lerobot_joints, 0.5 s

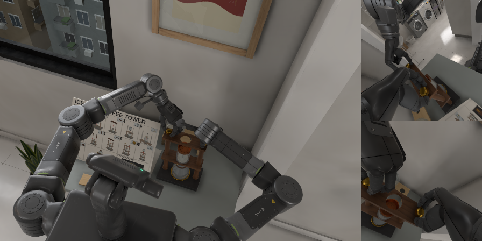R joints 81 46 -74 114 52 -90 72, 498 -186 1047, 0 0 -100, 99 -15 0, 24, tips 14 26 125, 24 64 125, 6 65 126, -9 40 59, -21 40 54. L joints 87 9 -76 57 113 -82 -64, 513 -38 1047, 0 0 -100, 35 94 0, 23, tips 16 -26 125, 24 -64 126, 6 -65 125, -9 -40 59, -22 -39 53. Torso joints 339. Base. Camera -253 -151 2037, 64 6 -76, 20 -98 9
{"right_j1.pos": 81.4, "right_j2.pos": 46.4, "right_j3.pos": -74.1, "right_j4.pos": 113.8, "right_j5.pos": 51.9, "right_j6.pos": -89.9, "right_j7.pos": 71.5, "right_grip.pos": 25, "right_thumb_x.pos": 14.5, "right_thumb_y.pos": 25.6, "right_thumb_z.pos": 124.8, "right_index_x.pos": 24.0, "right_index_y.pos": 64.4, "right_index_z.pos": 125.3, "right_middle_x.pos": 6.2, "right_middle_y.pos": 64.7, "right_middle_z.pos": 125.6, "right_ring_x.pos": -9.5, "right_ring_y.pos": 39.7, "right_ring_z.pos": 59.3, "right_little_x.pos": -21.4, "right_little_y.pos": 39.8, "right_little_z.pos": 53.7, "left_j1.pos": 86.7, "left_j2.pos": 9.5, "left_j3.pos": -76.2, "left_j4.pos": 56.9, "left_j5.pos": 112.6, "left_j6.pos": -82.4, "left_j7.pos": -64.3, "left_grip.pos": 24, "left_thumb_x.pos": 15.8, "left_thumb_y.pos": -26.4, "left_thumb_z.pos": 124.9, "left_index_x.pos": 24.3, "left_index_y.pos": -64.4, "left_index_z.pos": 125.9, "left_middle_x.pos": 5.9, "left_middle_y.pos": -64.9, "left_middle_z.pos": 125.2, "left_ring_x.pos": -9.4, "left_ring_y.pos": -40.1, "left_ring_z.pos": 58.6, "left_little_x.pos": -21.6, "left_little_y.pos": -39.5, "left_little_z.pos": 53.4, "t1.pos": 338.9, "forward.pos": 0.0, "left.pos": 0.0, "turn_left.pos": 0.0}

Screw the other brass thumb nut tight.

{"right_j1.pos": 81.0, "right_j2.pos": 54.2, "right_j3.pos": -72.8, "right_j4.pos": 105.0, "right_j5.pos": 81.0, "right_j6.pos": -64.1, "right_j7.pos": 9.5, "right_grip.pos": 29, "right_thumb_x.pos": 15.3, "right_thumb_y.pos": 25.1, "right_thumb_z.pos": 124.8, "right_index_x.pos": 24.1, "right_index_y.pos": 68.0, "right_index_z.pos": 125.4, "right_middle_x.pos": 6.2, "right_middle_y.pos": 67.6, "right_middle_z.pos": 125.7, "right_ring_x.pos": -9.4, "right_ring_y.pos": 39.7, "right_ring_z.pos": 62.0, "right_little_x.pos": -21.3, "right_little_y.pos": 39.8, "right_little_z.pos": 56.3, "left_j1.pos": 92.0, "left_j2.pos": 21.9, "left_j3.pos": -87.5, "left_j4.pos": 86.3, "left_j5.pos": 88.4, "left_j6.pos": -56.0, "left_j7.pos": 4.1, "left_grip.pos": 30, "left_thumb_x.pos": 15.0, "left_thumb_y.pos": -25.1, "left_thumb_z.pos": 124.9, "left_index_x.pos": 24.4, "left_index_y.pos": -68.0, "left_index_z.pos": 125.9, "left_middle_x.pos": 5.9, "left_middle_y.pos": -68.2, "left_middle_z.pos": 125.3, "left_ring_x.pos": -9.9, "left_ring_y.pos": -40.8, "left_ring_z.pos": 61.8, "left_little_x.pos": -21.6, "left_little_y.pos": -39.5, "left_little_z.pos": 56.0, "t1.pos": 338.3, "forward.pos": 0.1, "left.pos": 0.1, "turn_left.pos": 0.0}
